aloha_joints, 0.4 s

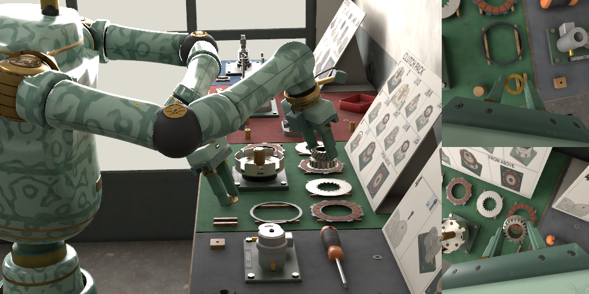R joints 87 25 -65 77 -141 100 -20, 644 -121 998, 32 22 -92, 58 -82 0, 47. L joints 96 -6 -100 92 -146 92 56, 449 -132 905, 38 -14 -91, -35 -94 -1, 40. Torso joints 292. Base. Camera 470 -1547 1499, -2 95 -33, 100 1 -3
[1.668, -0.100, -1.749, 1.614, -2.540, 1.599, 0.973, 0.36, 1.513, 0.442, -1.138, 1.343, -2.469, 1.752, -0.344, 0.42, 0.292, 0.000, 0.000, 0.000]

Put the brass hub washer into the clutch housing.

[1.744, 0.195, -1.718, 1.822, -2.460, 1.572, 0.849, 0.26, 1.514, 0.443, -1.138, 1.345, -2.469, 1.753, -0.343, 0.27, 0.292, 0.000, 0.000, 0.000]
